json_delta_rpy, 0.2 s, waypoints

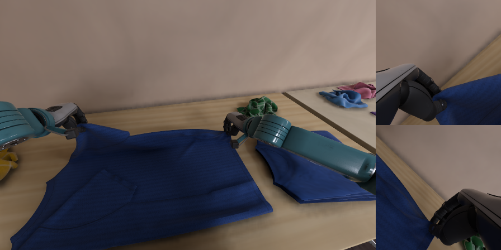R 637 -164 848, 33 7 -94, 92 20 34, 0, tips 18 43 122, 21 57 125, 4 56 125. L 559 340 936, 34 7 -94, -92 -20 -34, 0, tips 15 -43 121, 19 -57 125, 4 -56 123. Base. Head 0 40. Camera 211 0 1241, 77 0 -64, 0 -100 0

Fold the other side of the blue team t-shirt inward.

{"right": {"position": {"x": 3.0, "y": -2.1, "z": 0.0}, "rotation": {"roll": 0.0, "pitch": 0.0, "yaw": -0.5}, "thumb": {"thumb_x": 0.3, "thumb_y": 18.2, "thumb_z": -8.4}, "index": {"index_x": -1.8, "index_y": -15.6, "index_z": -7.3}, "middle": {"middle_x": 0.3, "middle_y": -6.8, "middle_z": -3.3}}, "left": {"position": {"x": 7.0, "y": -2.1, "z": 0.0}, "rotation": {"roll": 0.0, "pitch": 0.0, "yaw": -0.5}, "thumb": {"thumb_x": 2.8, "thumb_y": -17.9, "thumb_z": -8.1}, "index": {"index_x": 1.2, "index_y": 15.9, "index_z": -7.0}, "middle": {"middle_x": 0.7, "middle_y": 3.9, "middle_z": -2.0}}, "base": {"forward": -3.3, "left": -1.9, "turn_left": 0.4}}
